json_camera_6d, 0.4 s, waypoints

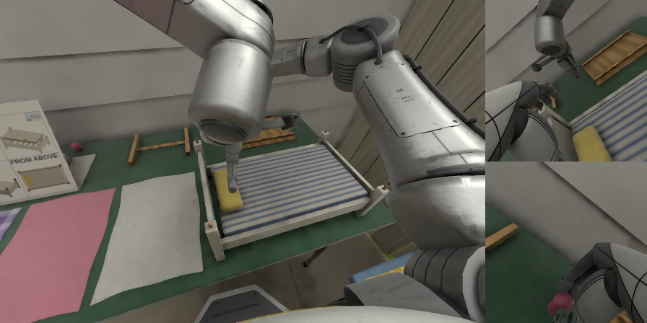R -89 -145 738, 0 69 72, -27 -69 67, 20, tips 15 32 134, 25 67 135, 7 68 135, -11 61 132. L -37 0 401, -3 69 72, 32 69 -65, 104, tips 6 34 118, 25 -136 118, 6 -136 119, -12 -136 115. Base. Head -12 46. Camera 507, 0 -69 -72
{"right": {"position": [-0.089, -0.145, 0.738], "rotation": [-0.962, 0.198, -0.187, -0.273, -0.694, 0.666], "gripper": 0.020, "thumb": [0.015, 0.032, 0.134], "index": [0.025, 0.067, 0.135], "middle": [0.007, 0.068, 0.135], "ring": [-0.011, 0.061, 0.132]}, "left": {"position": [-0.037, 0.000, 0.401], "rotation": [0.948, -0.206, 0.241, 0.315, 0.690, -0.652], "gripper": 0.104, "thumb": [0.006, 0.034, 0.118], "index": [0.025, -0.136, 0.118], "middle": [0.006, -0.136, 0.119], "ring": [-0.012, -0.136, 0.115]}, "base": [0.000, 0.000, 0.000], "head": [-0.208, 0.802]}

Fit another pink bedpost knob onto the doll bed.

{"right": {"position": [-0.059, -0.158, 0.716], "rotation": [-0.960, 0.204, -0.192, -0.280, -0.692, 0.665], "gripper": 0.005, "thumb": [0.017, 0.061, 0.123], "index": [0.023, 0.050, 0.129], "middle": [0.006, 0.058, 0.131], "ring": [-0.011, 0.061, 0.132]}, "left": {"position": [-0.098, -0.014, 0.372], "rotation": [0.946, -0.212, 0.244, 0.322, 0.685, -0.653], "gripper": 0.104, "thumb": [0.006, 0.034, 0.118], "index": [0.025, -0.136, 0.118], "middle": [0.007, -0.135, 0.119], "ring": [-0.012, -0.136, 0.115]}, "base": [0.001, 0.000, 0.000], "head": [-0.207, 0.802]}
